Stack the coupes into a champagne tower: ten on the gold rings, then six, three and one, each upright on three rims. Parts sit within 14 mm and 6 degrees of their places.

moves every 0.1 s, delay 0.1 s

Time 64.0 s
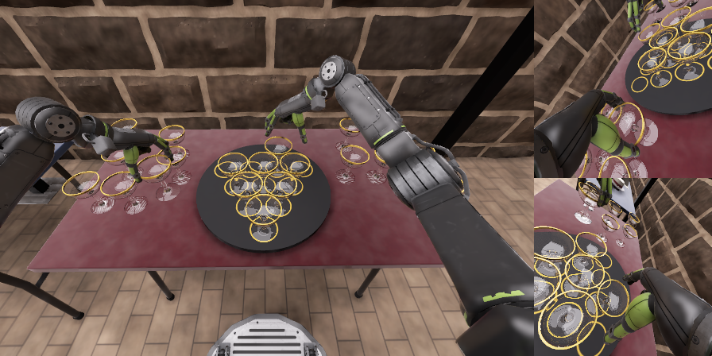C548 R519598382500600501408500538096t515487623i523606624m506606626r490540566l478539559e573572310 L426598349500600500448500415080t515501625i524405626m506405626r490458557l478459551e379579269 E500548

R552500484499507500500e543507481 L527463515500493500500
R552500484499507500500 L532469518500492500500
R552500484500507500500 L535475520500492500500
R552499484500508500500 L538480521501492500500
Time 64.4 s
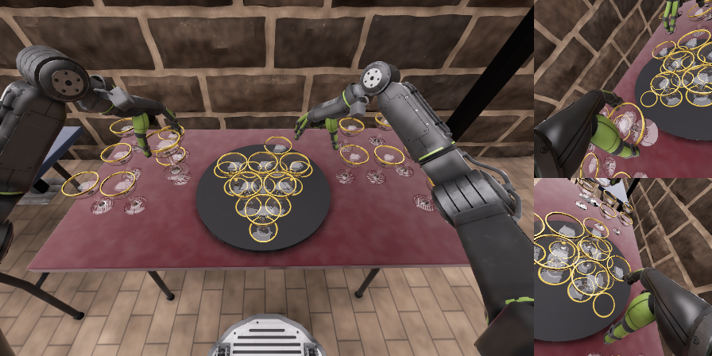C548 R541598375500600501412500548096t515487623i523606624m506606626r490540566l478539559e592576301 L437582356500600499458500409080t515501625i524405626m506405626r490458556l478459551e387575285 E500548

R552499484499508500500 L540484522501492500500
R552499483499508500500 L540488523500492500500
R551500484500508500500 L540492523500492500500
R551499484500508500500 L541495524501492500500
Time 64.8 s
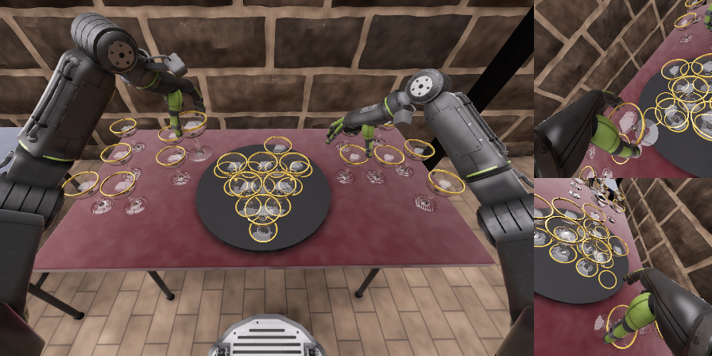C548 R564599368500600501419500558096t515487623i523606624m506606626r490540566l478539559e607578289 L454575366500600499469499405080t515501625i524405626m506405626r490457556l478459551e402570300 E500548

R551499484500508500500 L541498524501492500500
R551499484500508500500 L540502523501492500500
R551499484499508500500 L539507523501492500500e537492514
R550499484499508500500 L533515520501493499500e532497510
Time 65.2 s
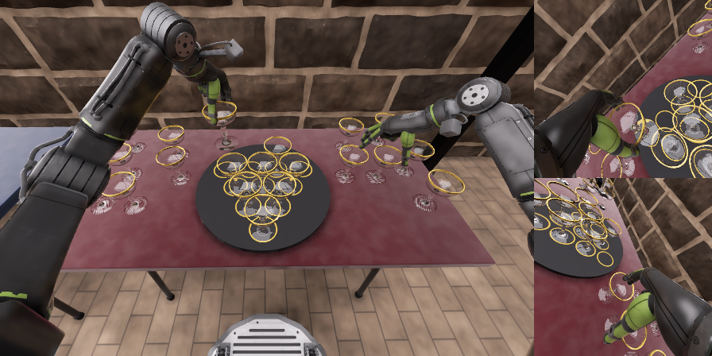C548 R587599361500600501427499568096t515487623i523606624m506606626r490540566l478539559e618577277 L473575377500600500482499402080t515501625i524405626m506405626r490457556l478459551e419566309 E500548

R550499484500507500500 L526523516500494499500e527504506
R550500484500507500500 L516533510500494500500e517513501
R550502484500507499500 L508541505501493500500e508520498
R547507485500507499500 L502543502501494500500
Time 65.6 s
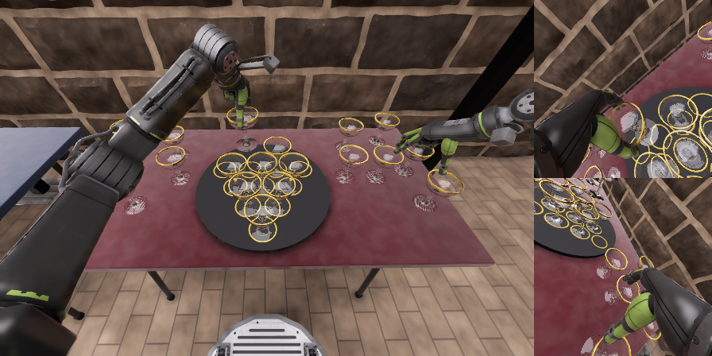C548 R610599354499600501435499576096t515487623i523606624m506606626r490540566l478539559e624573266 L485585384500600499492499400080t515501625i524405626m506405626r490457556l478459551e431568312 E500548

R541514486500506500500 L500539500501495499500
R531515490500504500500 L499530499500496499500
R520513493 L499520499500498500500
R510506496500501499500 L499510499
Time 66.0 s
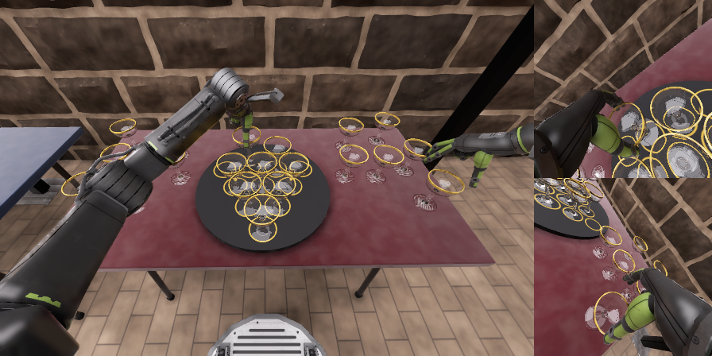C548 R628605348500600501442499581096t515487623i523606624m506606626r490540566l478539559e627572259 L486602385500600500500500400080t515501625i524405626m506405626r490457556l478459551e431577310 E500548

R502501498
hold
hold
hold
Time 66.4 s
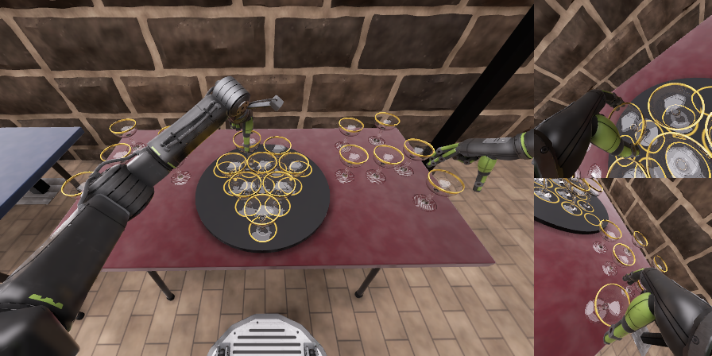C548 R631607347500600501442500582096t515487623i523606624m506606626r490540566l478539559e628572258 L486605385500600500500500400080t515501625i524405626m506405626r490457556l478459551e431578309 E500548

hold
L498498499
R497498499 L497498499
hold
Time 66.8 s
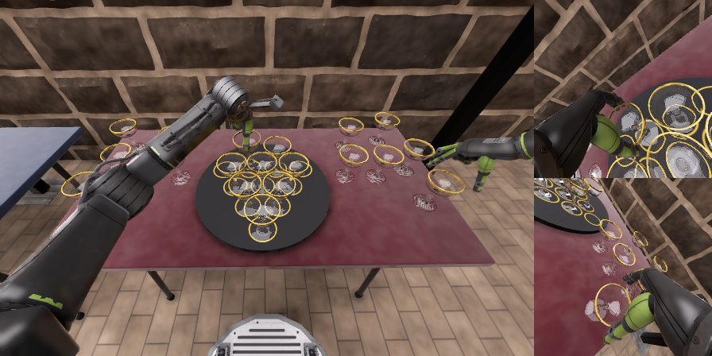C548 R631607347500600501442500582096t515487623i523606624m506606626r490540566l478539559e628572258 L485605385500600500500500400080t515501625i524405626m506405626r490457556l478459551e431578309 E500548

hold
hold
R499505500e500499501 L501503498501499501500
R499511500 L502508497
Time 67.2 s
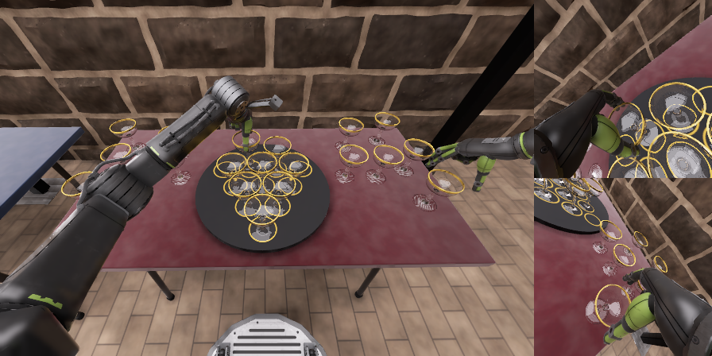C548 R630607348500600501442500582096t515487623i523606624m506606626r490540566l478539559e628572258 L485605385500600500500500400080t515501625i524405626m506405626r490457556l478459551e431578309 E500548

R499513500500501500500 L502510496501499501500
R499513499 L501509497501500501500
R499509499500500501500 L500506498
R499504499 L500503499
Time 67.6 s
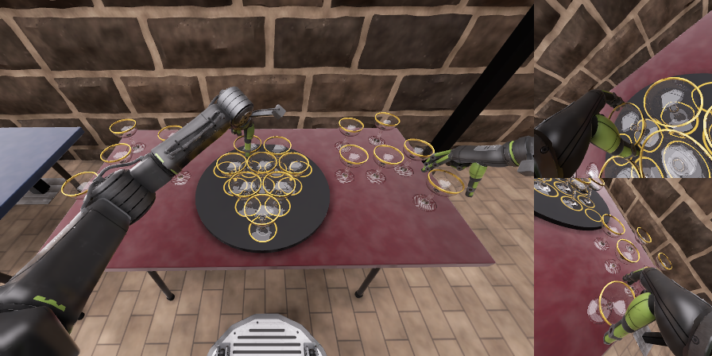C548 R630613348500600500443500582096t515487623i523606624m506606626r490540566l478539559e628573258 L486610384498600502501502400080t515501625i524405626m506405626r490457556l478459551e431581309 E500548

R499501499
hold
hold
Rt500512501i500488501m500488499 Lt500494501i500504501m500503500
Lt500501500i500501500m500501500
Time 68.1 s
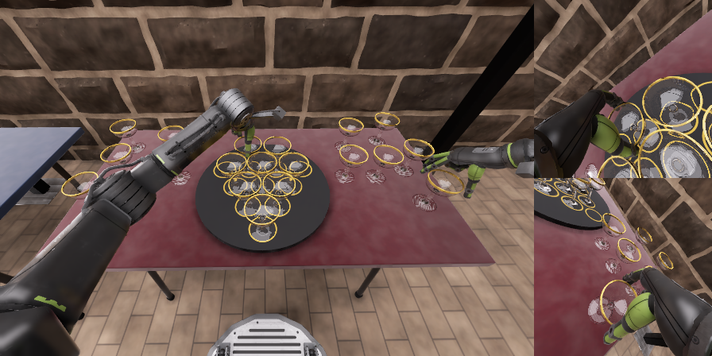C548 R630614348499600500443499582096t515487623i523606624m506606626r490540566l478539559e627574258 L486611384498600502501502400080t515501625i524405626m506405626r490457556l478459551e431581308 E500548

Rt500514501i501487500m500489500 Lt500502500i500498500m500498500
Rt500503502i500502500m500503500 Lt500504500i500496500m500496500
Rt501508504i500500501m500501501r500500498l500500499 Lt500508499i499494500m500488500r500501502l500501501
R498499500500500500500t501509504i499499502m500499501r500500497l501500497 Lt500508498i499494499r500503503l501503503
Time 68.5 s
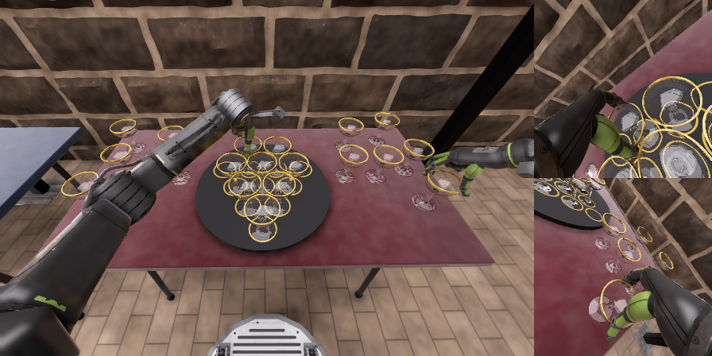C548 R630614348500600500443500582088t514493622i524596625m506597625r490540566l478539559e627574258 L486611384498600502501502400086t515504625i524402626m506403626r490457556l478459551e431581309 E500548

Rt501509501i499493501m500495500 L499499499i500494498m500493499r500502506l500502505
Rt500508501i499491502m500494500r500500497 Li500496499r500501504
Rt500508501i499490501r500500497l500500498 Lt500502500r500500503l500500503
Rt500511501i500490501m500494500l500500498 Lr500500502l500499503
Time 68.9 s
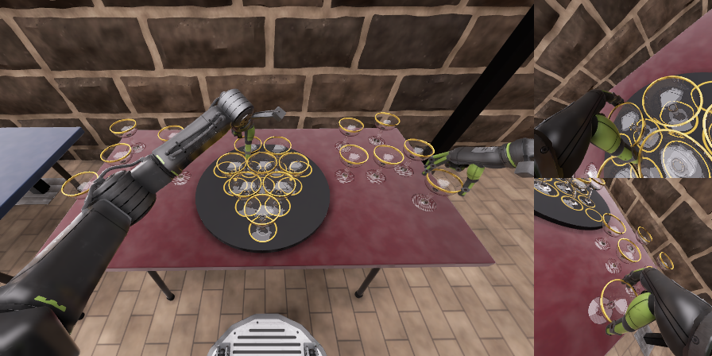C548 R630614348499600500443500582083t515499625i523597626m506596625r490540562l479539556e627574258 L486611384498600502501502400096t515511623i524395624m506393625r490460561l478461555e431581308 E500548

R500498498r500500497l500501498 Lt500502499r500500502
Rt500512501i500492501l501501498 Lr500500502l501500502
Rr500501497l501501498 Lt501501500r500500502
Lr500500502l501500501
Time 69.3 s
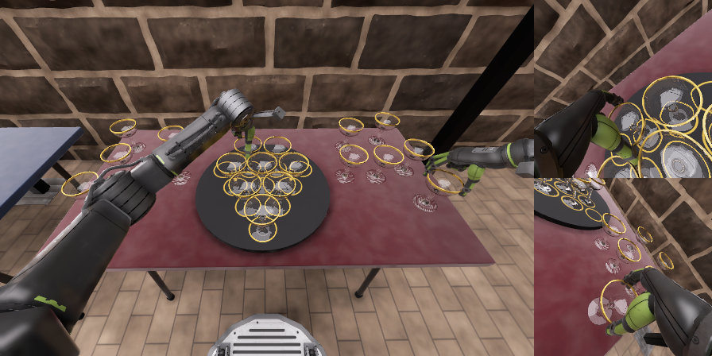C548 R630614348499600500443500582081t515498625i524595626m506595625r490540559l479540554e627574258 L486611384498600502501502400096t515513622i524394624m506393625r490460564l478460558e431581308 E500548

R499492499l500501498 L499494499t501500500r500500502l500500501
R498481499 L499486499
R496467500r499501499l499501499 L497479498
R492456502500501499500 L493474496t500499500
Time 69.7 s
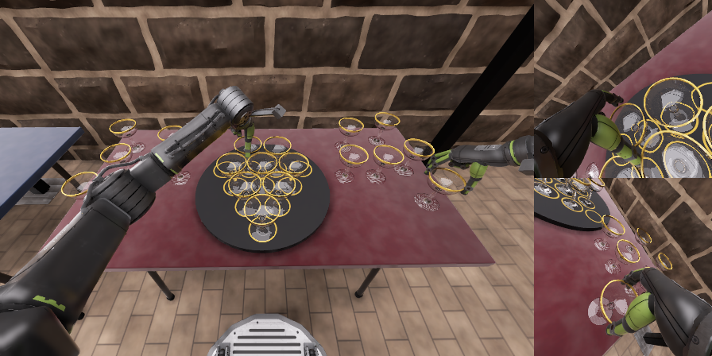C548 R630611348499600500443500582081t515499625i524595626m506595625r491541557l479541552e627573258 L486608384498600502501502400096t515513623i524394624m506393625r490460566l479461559e431580309 E500548

R486451505500502499500 L484477493500501500500
R477452508500502500500t500511501i499492501r500502499 L473486489
R468457511500502500500 L465493485499502500500e468501490
R461463513500502500500 L460497483e463503486
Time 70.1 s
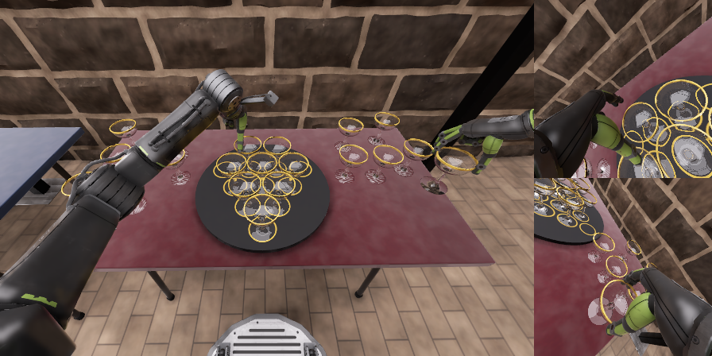C548 R624592350500600500445500583081t515499625i524595626m506595625r490542556l478542551e626568263 L480600382498600502500502400096t515512623i524394624m506393625r490460566l478461560e425578308 E500548

R457470515500502500500 L458499482500502500500e463505483
R454476517500502500500 L458500482500503500500e464505481
R452481517500502500500 L459499482e465503479
R451485517501502500500 L458499482499502499500
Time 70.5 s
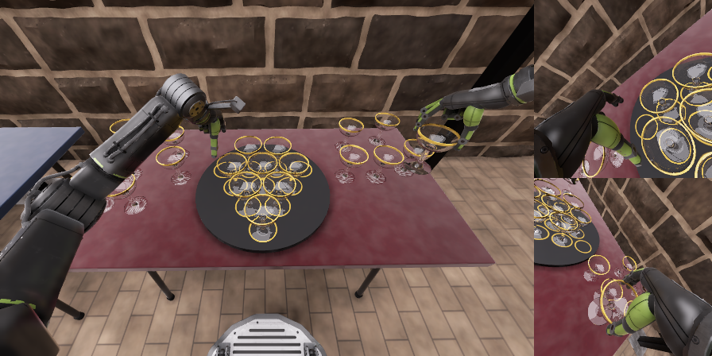C548 R606579358500600500447500585081t515499625i524595626m506595625r490543556l478542551e622567274 L462600374498600502496502400096t515512623i524394624m506393625r490460566l478461560e408580301 E500548

R450489518501502500500 L458499482499503499500
R450492518500502500500 L458499482500503500500
R449495518500502500500 L458499482500503500500
R450498518501502500500 L459499482499502500500
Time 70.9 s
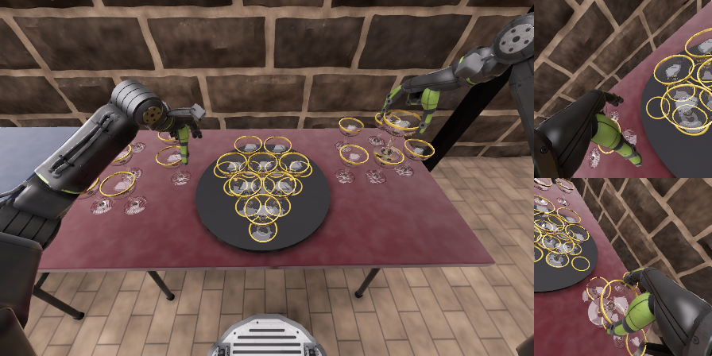C548 R585574366500600500450501587081t515499625i524595626m506595625r490543556l478542551e614566286 L444599367499600501493501400096t515512623i524394624m506393625r490460566l478461560e393580290 E500548

R450501518501502500500 L459499482499502500500
R450505518500502500500 L459500482500503500500
R452512517500502500500e473502520 L459500483500503500500
R454518516501502500500e475504516 L459499482
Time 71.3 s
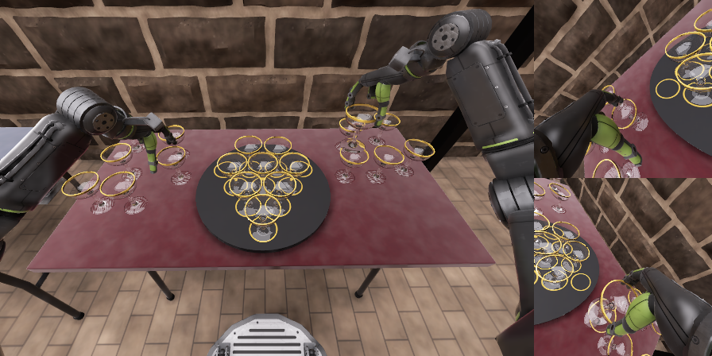C548 R563575375500600499453501588081t515499625i524595626m506595625r490543556l478542551e602567297 L426600359499600501489501401096t515512623i524394624m506393625r490460566l478461560e381578276 E500548

R460526515501502500500 L460500482500502500500
R464534513500502501500 L460503482500503500500
R470539510500502501500 L462508484
R476542508500502500500 L467512486499501500500
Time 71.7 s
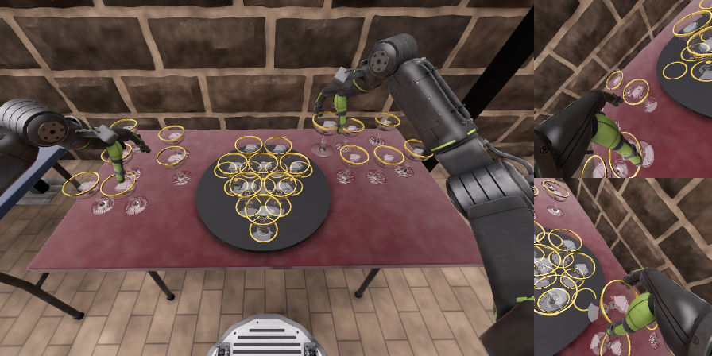C548 R544587382500600499456501590081t515499625i524595626m506595625r490543556l478542551e592571303 L408601352499600501485500401096t515512623i524394624m506393625r490460566l478461560e373572261 E500548

R484537506 L475513488499501500500
R490528503501501500500 L483511492500501500500
R496515501t501510501i498492501m501496500 L491507495
R499505500
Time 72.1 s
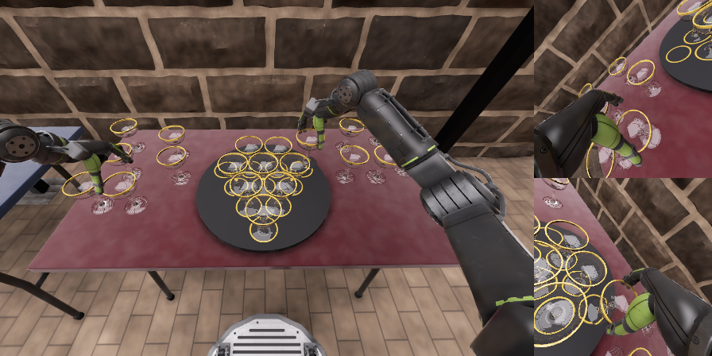C548 R536604385501600500458501591081t515499625i524595626m506595625r490543556l478542551e586578303 L396607347500600500483500401096t515512623i524394624m506393625r490460566l478461560e369567251 E500548

hold
hold
hold
hold
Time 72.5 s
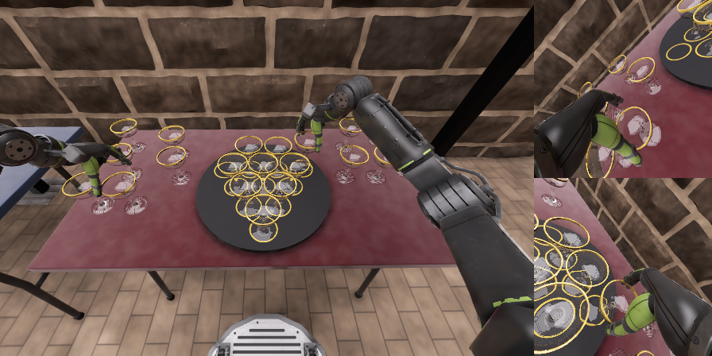C548 R536605386501600500458500591081t515499625i523595626m506595625r490543556l478542551e586579303 L395608347500600500483500401096t515512623i524394624m506393625r490460566l478461560e369566250 E500548

hold
R503499498 L502499499
hold
R502499499 L502498499
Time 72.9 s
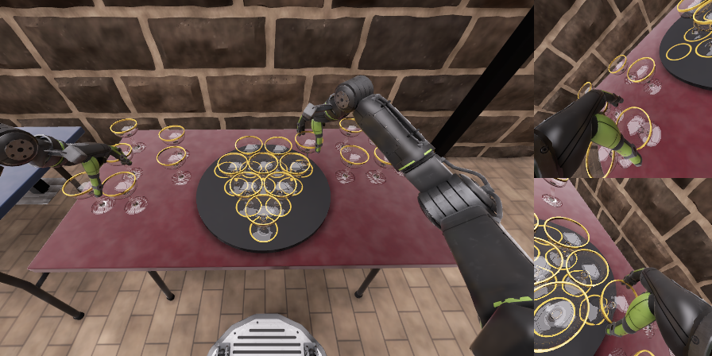C548 R536605386501600500458500591081t515499625i523595626m506595625r490543556l478542551e586579303 L395608347500600500483500401096t515512623i524394624m506393625r490460566l478461560e369566251 E500548

hold
hold
R499502497 L501505499
R497506495501500500500 L501512499500501500500
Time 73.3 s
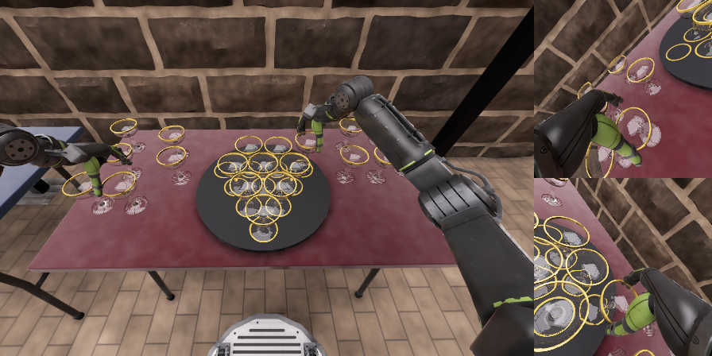C548 R536605386501600500458500591081t515499625i523595626m506595625r490543556l478542551e586579303 L395608347500600500483500401096t515512623i524394624m506393625r490460566l478461560e369566251 E500548

R497508495502500500500 L501515499
R498507496502500500500 L501513499
R500505497 L501509499
R501502499501500500500 L501505499
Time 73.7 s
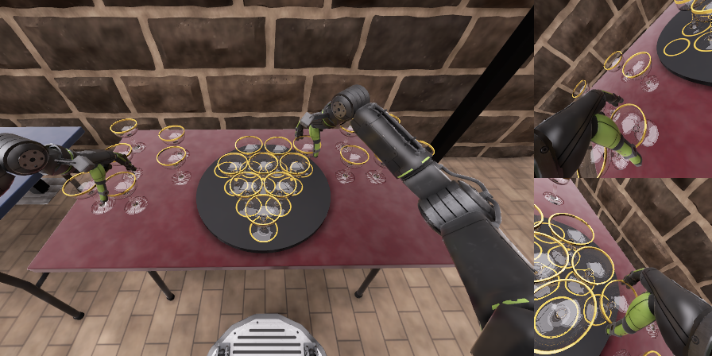C548 R535609384501600502458498591081t515499625i523595626m506595625r490543556l478542551e587582302 L395615347500600500482500402096t515512623i524394624m506393625r490460566l478461560e369568250 E500548

hold
R501499499t499510501i500492501
hold
hold
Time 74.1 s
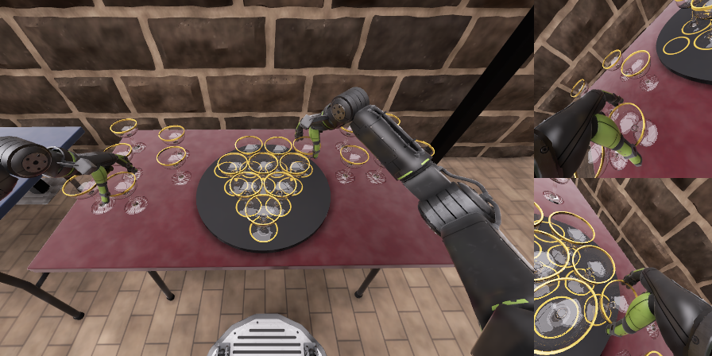C548 R535610384501600503458498591081t515499625i523595626m506595625r490543556l478542551e587583301 L395616347500600500482500402096t515512623i524394624m506393625r490460566l478461560e369568250 E500548

Rt500508501i499494501m500497500 Lt500491502i500508501m500507500
Rt500503500i500498500m500499500 Lt500485502i500514501m500513500
Rt501499500i500501500m500501500 Li500513500m500513500
Rt501497500i500503500m500503500 Lt500499501i500498500m500500501
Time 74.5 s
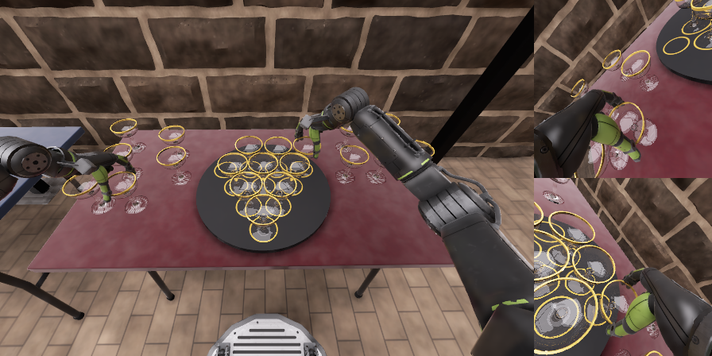C548 R535610384501600503458498591082t514498625i524595626m506595626r490543556l478542551e587583301 L395616347500600500482500402088t515506623i524403625m506402625r490460566l478461560e369568250 E500548

Rt500495500i499504500m500505500 Lt500495502i500499501m500499501r500500499l501500499
Rt500492499i500509499m500511500r500498504l501498502 Lt500494501i499502502m500501501r500500497l501500497
Rt500492498i500507499m500509500r500499503l500499502 Lt500490501i500506501m500505500
Rr500498507l501498505 Lt500490501i500506501m500505500r500500497
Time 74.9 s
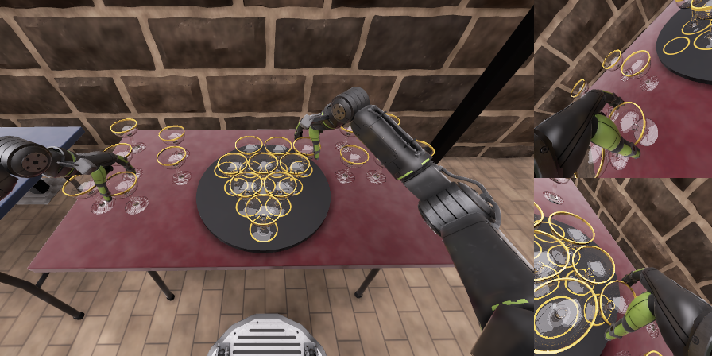C548 R535610384501600503458498591096t515491624i523603625m506603626r490542558l478541552e587583301 L395616347500600500482500402085t515502626i524402626m506402626r490460564l479461558e369568250 E500548

Rt500498500i500501500r500500504 Lt500490501i500507501m500505500r500500497l500500498
Rr500499503 Lt500488501i499508501m500506500l500500498
Rr500500502l500500502 Lr500500497l500499498
Rr500500502 Lr500500497l501499498
Rr500500502l500500502 L500497499t501488501l501499498
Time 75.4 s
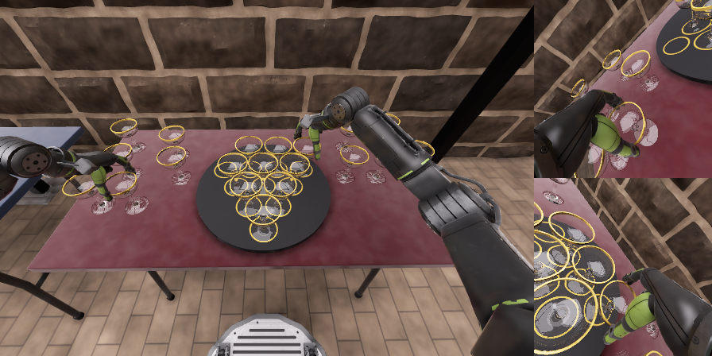C548 R535610384501600503458498591096t515487623i523605624m506606626r490541563l479539557e587583301 L395616347500600500482500402082t515501625i524404626m506404626r490460561l479460555e369568250 E500548

R501495499r500500502 L501487499
R501490499l500500502 L502475500r500499498l500500498
R501485499r500499501 L506461502501502500500
R501482499499500500500l501500501 L512452504501503500500
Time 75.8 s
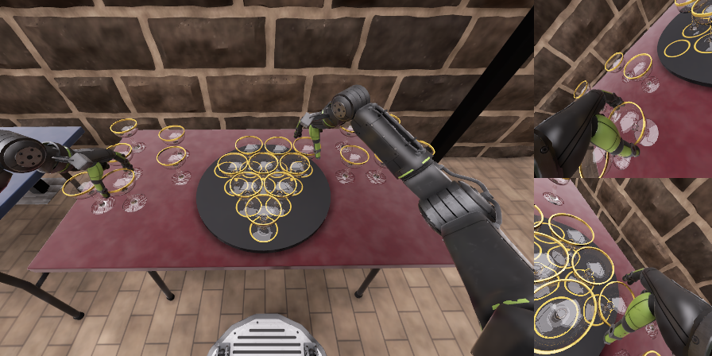C548 R535608384501600503458498591096t515488623i523605624m506606626r490541565l478539559e587582302 L395611347500600500483500402081t515501625i524404626m506404626r491460558l479459553e369567251 E500548

R504482499 L520452509500503500500r499499499l500499499e507504526
R508483498500501500500 L527457514499503499500
R514487497 L535462518500504500500
R518491497500501500500 L539469520500504500500r500498499
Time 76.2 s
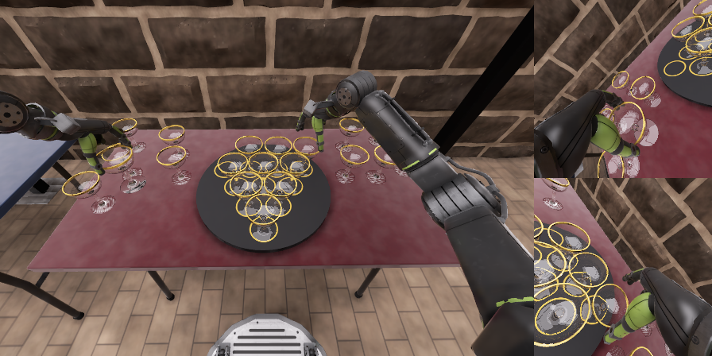C548 R536601384501600502458499591096t515488623i523605624m506606626r490540566l479539560e588578303 L403591352501600500478500403081t515501625i524404626m506404626r490459557l479459551e372568261 E500548

R522495496499501500500e514495494 L542474521500504500500
R526498494499502501500 L544477523500504500500
R528499494500502501500 L545480524501504500500
R529500494500502500500 L546483524501504500500
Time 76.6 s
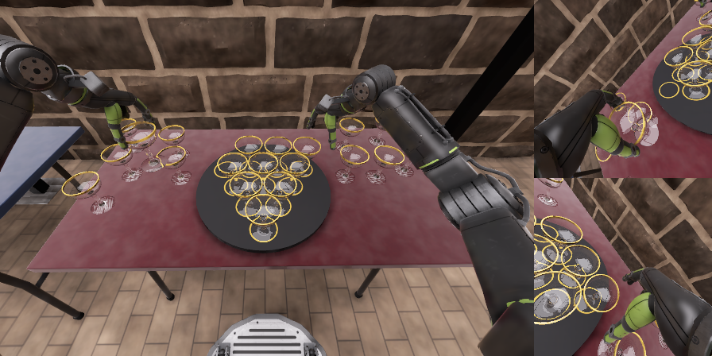C548 R545598382501600501460499592096t515488623i523605624m506606626r490540566l479539560e594577300 L421579361500600500472500404081t515501625i524404626m506404626r490457556l478459551e382569281 E500548

R528500495500502500500 L546488524501504500500
R527502495499502500500 L544495524500503500500
R527504495 L541508522500503500500
R527505495500501500500 L537521519501504500500
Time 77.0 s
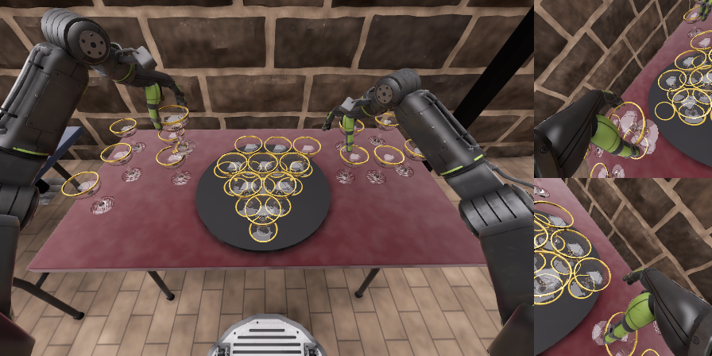C548 R557599380501600501463500593096t515488623i523605624m506606626r490540566l479539560e601577295 L441575372500600500466500406081t515501625i524404626m506404626r490457556l478459551e397567296 E500548

R524508495500502500500 L531533516501504499500
R521510495 L525541514501503499500
R517510496499501500500 L520545511501503500500
R513508497 L516543509501503500500e509517500
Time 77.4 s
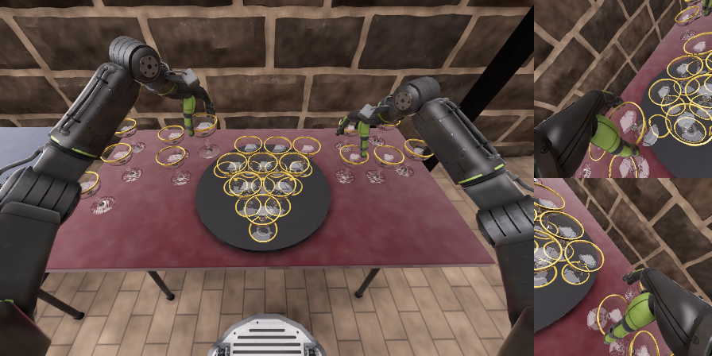C548 R568603378501600501465500594096t515488623i523605624m506606626r490540566l479539560e606579290 L455589380500600500461500408081t515501625i524404626m506404626r490457556l478459551e406573301 E500548

R509506497 L511533506
R506504497 L507522503500501500500
R503501498 L503510500
L500502499
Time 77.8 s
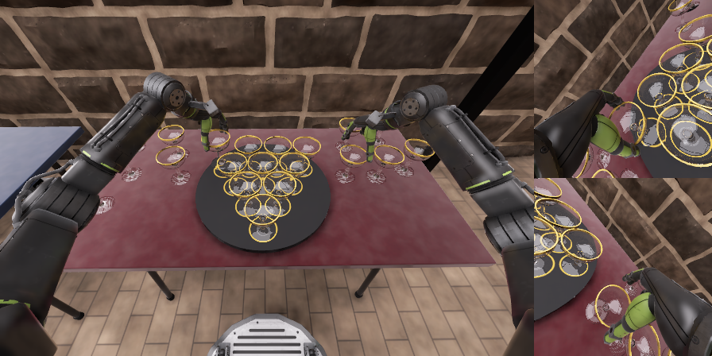C548 R573606377500600500465500594096t515488623i523605624m506606626r490540566l479539560e608580287 L461604383500600500458500409081t515501625i524404626m506404626r490457556l478459551e409579301 E500548

hold
hold
hold
hold
R498499500 L498497499
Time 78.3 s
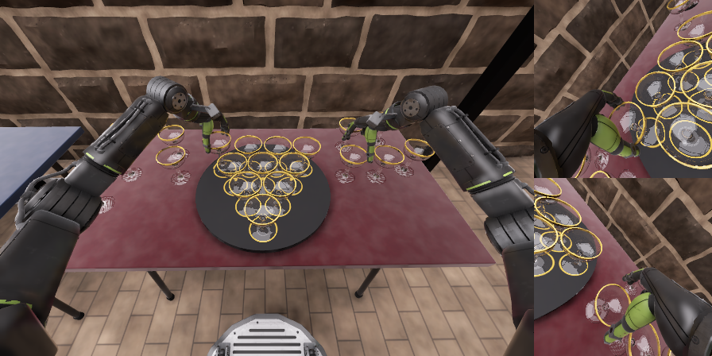C548 R573607377501600500465501594096t515488623i523605624m506606626r490540566l479539560e608580287 L461605383500600500458500409081t515501625i524404626m506404626r490457556l478459551e409579301 E500548

Lt499489501i500507501
hold
hold
R500504499501501500500 L502503498501500500500
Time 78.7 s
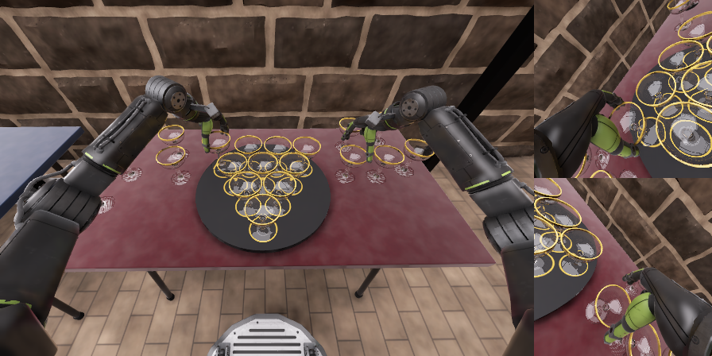C548 R573607377501600500465501594096t515488623i523605624m506606626r490540566l479539560e608580288 L461605383500600500458500409081t515501625i524404626m506404626r490457556l478459551e409579301 E500548

R500510499 L503508498
R500513499500500501500 L503510498501500500500
R500513499500500501500 L503509498
R500509499 L501507498t501488501
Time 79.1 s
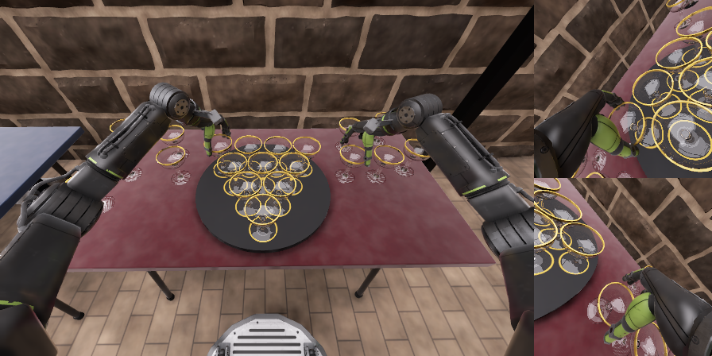C548 R573611378500600500466500594096t515488623i523605624m506606626r490540566l479539560e608582287 L462609383500600501458501409081t514501625i524404626m506404626r490457556l478459551e409581300 E500548

R500505499 L500503499501500500500
R500501499 L499501499
hold
hold
